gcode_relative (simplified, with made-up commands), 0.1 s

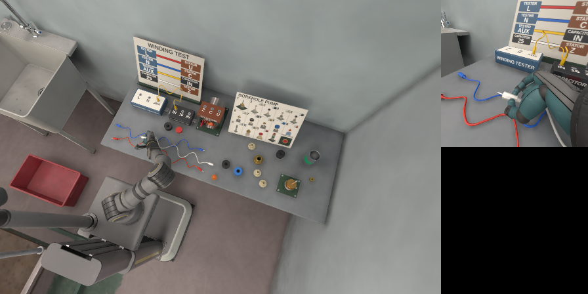R 455 136 45, -6 63 -77, 100 10 1, 3, tips 14 28 90, 16 48 91, 5 38 53. Base. Camera 127 -429 1416, 30 9 -95, 34 -94 2

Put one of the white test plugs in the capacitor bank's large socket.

G91 G1 X2.5 Y-2.2 Z10.1 A-3.9 B-0.7 C1.0 S0.3
